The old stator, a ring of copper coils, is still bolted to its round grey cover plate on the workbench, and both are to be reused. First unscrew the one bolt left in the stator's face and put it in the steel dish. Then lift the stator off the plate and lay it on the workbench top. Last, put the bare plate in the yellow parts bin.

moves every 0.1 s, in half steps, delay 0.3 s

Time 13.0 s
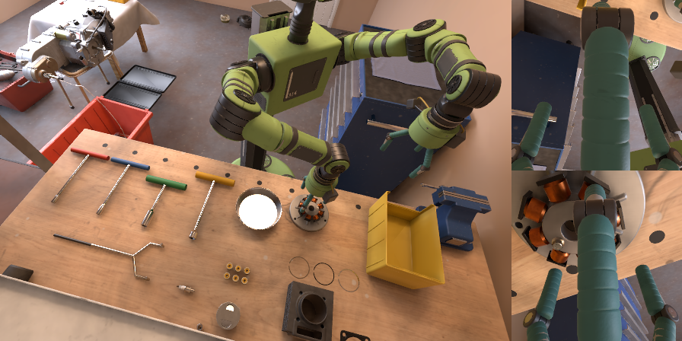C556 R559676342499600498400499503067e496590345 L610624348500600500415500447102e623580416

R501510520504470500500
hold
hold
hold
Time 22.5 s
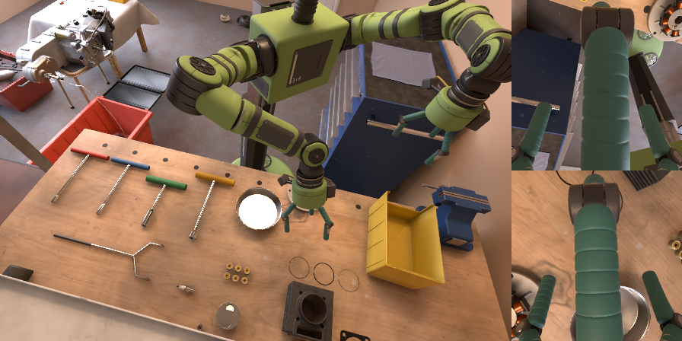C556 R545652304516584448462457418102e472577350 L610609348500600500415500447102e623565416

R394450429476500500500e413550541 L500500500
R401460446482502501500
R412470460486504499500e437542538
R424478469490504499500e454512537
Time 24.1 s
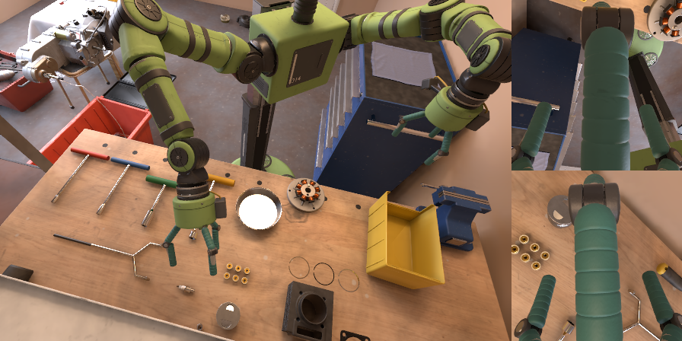C556 R476636282511568428451441436102e451558380 L610609348500600500415500447102e623565416

R380532564517528485500e514488501
R381538573519530483500e494500506 L496502502498502500500
R385540579519532483500 L492506503496504502500
R392540585519534481500 L488516505492508503500
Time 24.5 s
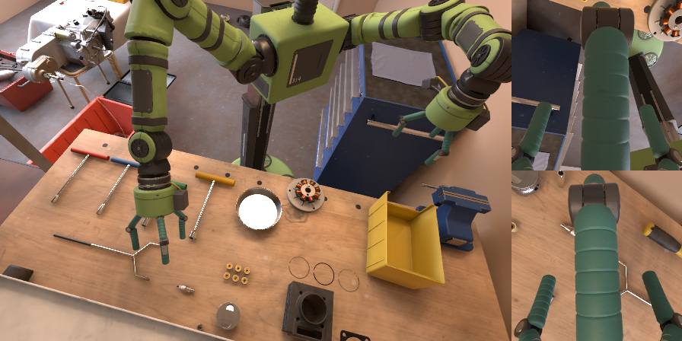C556 R455640290506573432438449440102e461550379 L611609348500600500415500447102e623565416

R398540588519534481500 L481526509488514505500
R404538592519536481500 L473540512482520507500
R410536594519538481500 L465548516475524508500
R416536597519540481500 L455556519471528510500
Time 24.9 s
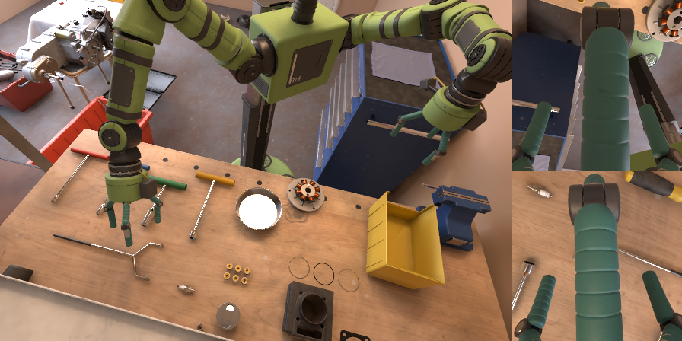C556 R435646304502579439423463448102e459551380 L609611349499600497414498450102e627565418

R422534597519540481500 L451558521469532512500
R426530595519540481500 L450562523469534512500e557520544
R432528596517540481500e493520482 L450562523469534512500
R438526596517542483500e493522480 L450562523467534512500
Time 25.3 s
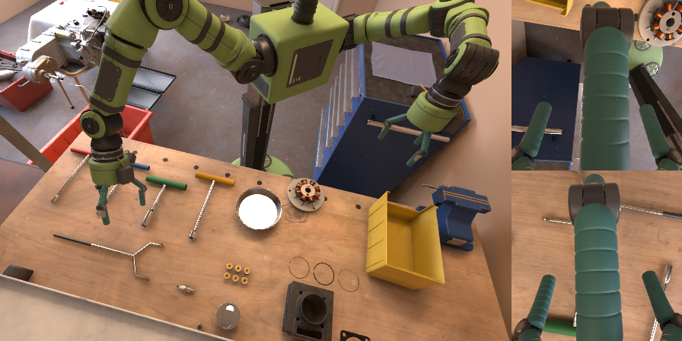C556 R419653321499586449408479466102e458553378 L602620352492598482407486466102e637567425

R442524596515542483500e491522483 L448562523467532512500
R446520597515542483500 L448562525467532512500
R450518597515542483500 L448560525469532512500
R452514595515544485500 L448560525469534512500
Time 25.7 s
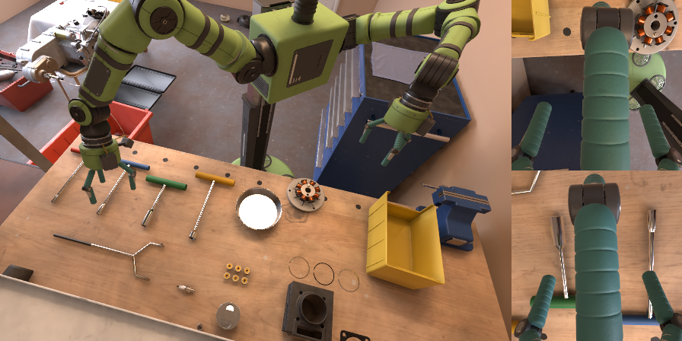C556 R409657336498590457402490484102e457557375 L595630355482593468404476486102e645571431

R456512593515544487500 L448560523469534512500
R460510592513546487500 L450562523469532512500
R462506592513546487500 L453564521471530510500
R464504592511546489500 L459568519475526508500
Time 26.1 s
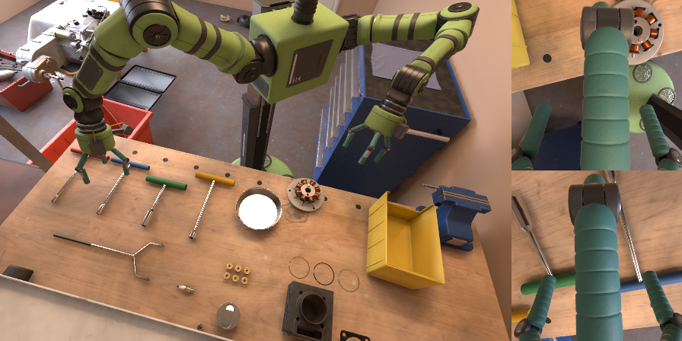C556 R399660354497594467401502512102e454561374 L585641359467583455406469512102e651578434

R466502590511544489500 L465572516480522507500
R470500586511544491500 L475578510486516505500
R473496584511544491500 L484582505492510503500
R475494581510544493500 L490578499e501564486
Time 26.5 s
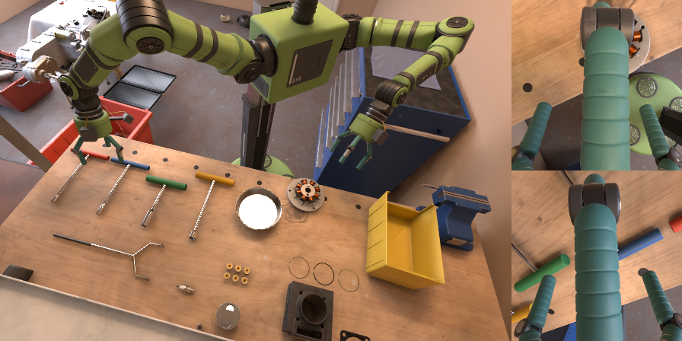C556 R394661367496596473407507535102e450564374 L578651362456574449410468530102e654589434

R477492577508544493500 L494568498e499552488
R480494565508536495500 L496552498e499544492
R485496547506528494500 L498536500e500532496
R490498529 L500522498e500518500
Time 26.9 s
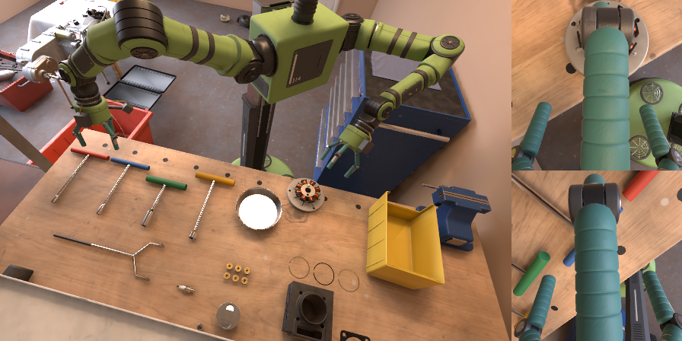C556 R389661382496598479419509558102e447568375 L576664363452571449413467537102e655600432

Le502510500
hold
L500500500
hold
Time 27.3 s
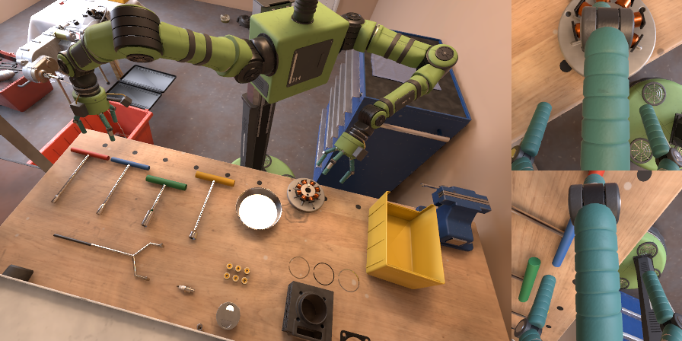C556 R387660389496598483430509570102e445569375 L575670363452571449413467537102e655604431

hold
R490508497500500500494
R476520494500500500478
R451540487500498500500
R427556481500496500476
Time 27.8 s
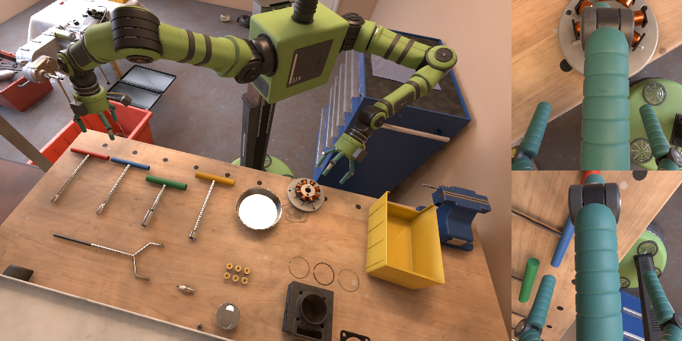C556 R387660390496599483430509571102e445570375 L575670363452571449413467537102e655605431

R411568476
R409574476500496502486
R423572477500496502500e461636512
R443568480e473628510
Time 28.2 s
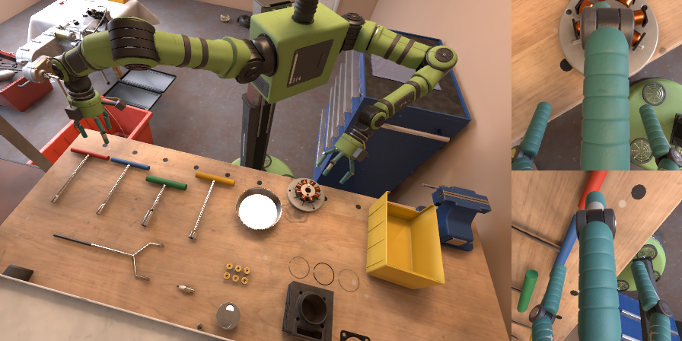C556 R378666388496599484429509570063e438582377 L575670363452571449413467537102e655605431

R467560488e483598511
R482550493
R492536497
R494524500
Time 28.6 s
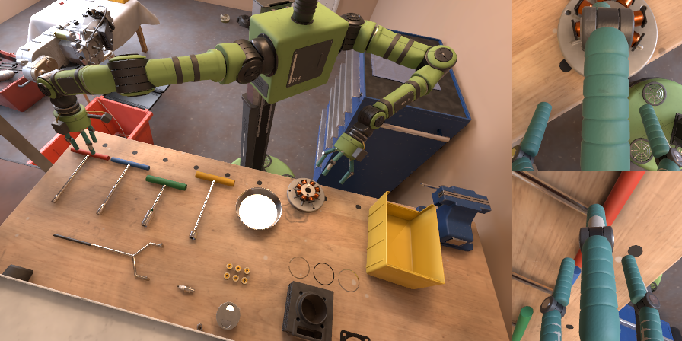C556 R365679384497599484427509568056e433603379 L575670363452571449413467537102e655605431

hold
R498506500
hold
R500502500500500500460
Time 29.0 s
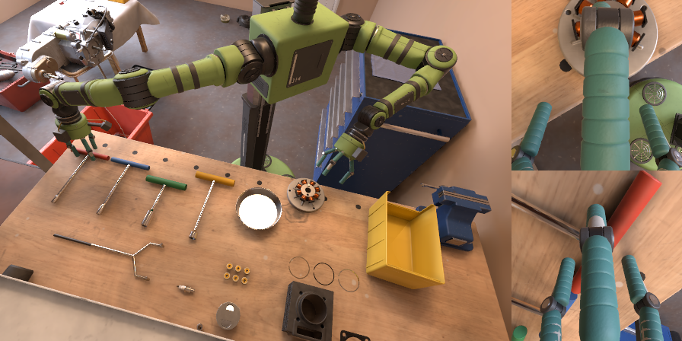C556 R364684383496599484427509568056e432608380 L575670363452571449413467537102e655605431

R500502500500500500460
R500502500498500500460
R500502500498498500460
hold
